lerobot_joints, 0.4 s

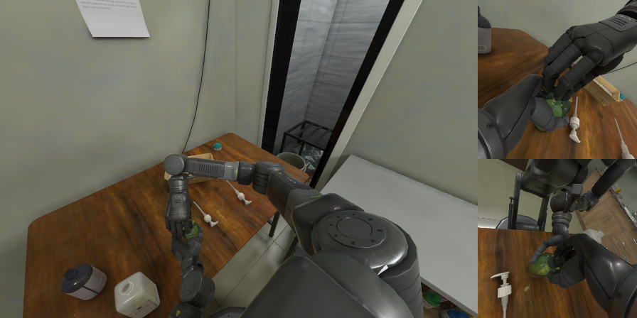R joints 59 31 -63 82 99 -100 -95, 408 -129 126, 1 0 -100, -80 60 0, 40, tips 15 20 124, 21 75 126, 4 74 126, -12 75 122, -28 77 109. L joints 10 1 -63 94 -53 -57 143, 411 -136 75, 57 -71 -42, -78 -62 0, 47, tips 16 -13 124, 21 -73 126, 4 -77 125, -13 -78 121, -27 -88 110. Torso joints 321. Base. Head -42 38. Camera 66 -59 674, 57 -53 -63, -67 -74 1
{"right_j1.pos": 59.4, "right_j2.pos": 30.6, "right_j3.pos": -62.7, "right_j4.pos": 82.1, "right_j5.pos": 98.5, "right_j6.pos": -99.6, "right_j7.pos": -94.9, "right_grip.pos": 41, "right_thumb_x.pos": 15.2, "right_thumb_y.pos": 19.6, "right_thumb_z.pos": 124.2, "right_index_x.pos": 21.1, "right_index_y.pos": 74.5, "right_index_z.pos": 125.6, "right_middle_x.pos": 4.0, "right_middle_y.pos": 74.1, "right_middle_z.pos": 125.5, "right_ring_x.pos": -12.4, "right_ring_y.pos": 74.8, "right_ring_z.pos": 122.1, "right_little_x.pos": -27.9, "right_little_y.pos": 76.7, "right_little_z.pos": 109.4, "left_j1.pos": 10.1, "left_j2.pos": 1.1, "left_j3.pos": -62.6, "left_j4.pos": 93.5, "left_j5.pos": -53.5, "left_j6.pos": -56.9, "left_j7.pos": 142.5, "left_grip.pos": 49, "left_thumb_x.pos": 16.4, "left_thumb_y.pos": -13.2, "left_thumb_z.pos": 123.9, "left_index_x.pos": 20.6, "left_index_y.pos": -73.1, "left_index_z.pos": 125.5, "left_middle_x.pos": 4.0, "left_middle_y.pos": -76.8, "left_middle_z.pos": 125.4, "left_ring_x.pos": -12.6, "left_ring_y.pos": -77.9, "left_ring_z.pos": 121.2, "left_little_x.pos": -27.4, "left_little_y.pos": -87.8, "left_little_z.pos": 109.6, "t1.pos": 321.2, "forward.pos": 0.0, "left.pos": 0.0, "turn_left.pos": 0.0, "pan.pos": -41.9, "tilt.pos": 38.0}

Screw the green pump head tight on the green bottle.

{"right_j1.pos": 59.0, "right_j2.pos": 30.9, "right_j3.pos": -62.5, "right_j4.pos": 82.5, "right_j5.pos": 98.6, "right_j6.pos": -99.1, "right_j7.pos": -93.5, "right_grip.pos": 11, "right_thumb_x.pos": 17.2, "right_thumb_y.pos": 47.5, "right_thumb_z.pos": 117.3, "right_index_x.pos": 20.1, "right_index_y.pos": 57.7, "right_index_z.pos": 122.7, "right_middle_x.pos": 4.0, "right_middle_y.pos": 63.8, "right_middle_z.pos": 123.6, "right_ring_x.pos": -12.5, "right_ring_y.pos": 64.9, "right_ring_z.pos": 121.1, "right_little_x.pos": -27.0, "right_little_y.pos": 66.9, "right_little_z.pos": 109.4, "left_j1.pos": 10.1, "left_j2.pos": 1.1, "left_j3.pos": -62.6, "left_j4.pos": 93.5, "left_j5.pos": -53.4, "left_j6.pos": -56.8, "left_j7.pos": 142.6, "left_grip.pos": 33, "left_thumb_x.pos": 17.8, "left_thumb_y.pos": -42.1, "left_thumb_z.pos": 118.0, "left_index_x.pos": 20.5, "left_index_y.pos": -55.5, "left_index_z.pos": 121.2, "left_middle_x.pos": 4.1, "left_middle_y.pos": -66.6, "left_middle_z.pos": 123.0, "left_ring_x.pos": -12.2, "left_ring_y.pos": -74.3, "left_ring_z.pos": 121.1, "left_little_x.pos": -27.5, "left_little_y.pos": -89.0, "left_little_z.pos": 109.6, "t1.pos": 321.2, "forward.pos": -0.1, "left.pos": 0.2, "turn_left.pos": 0.0, "pan.pos": -41.9, "tilt.pos": 38.0}
